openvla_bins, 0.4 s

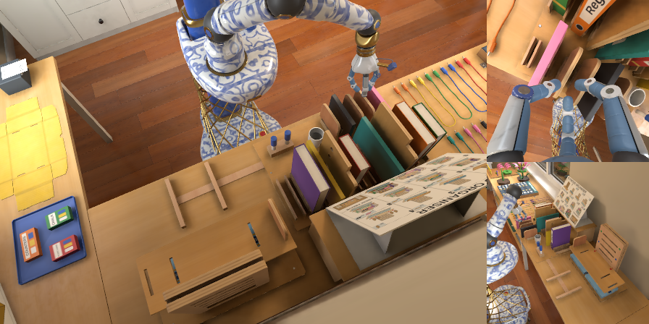R 432 -260 1177, 21 66 72, -91 40 -10, 26, tips 0 -21 147, 18 11 146, -18 11 147. Base. Camera 1129, -9 -42 -90

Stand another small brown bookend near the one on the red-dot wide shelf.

133 148 144 125 127 129 47 128 128 128 128 128 128 128 128 128 128 128 128
